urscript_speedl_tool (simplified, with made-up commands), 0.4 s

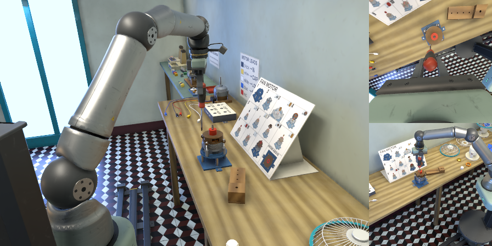R 40 313 1090, 0 100 0, -13 0 -99, 31. Base. Camera 610, -2 38 93, 100 7 0

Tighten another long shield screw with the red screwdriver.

speedl(in_tool([0.002, -0.001, 0.006, -0.01, 0.00, -1.68]), a=5)
rq_move(205)
set_base([0.000, 0.000, 0.000])
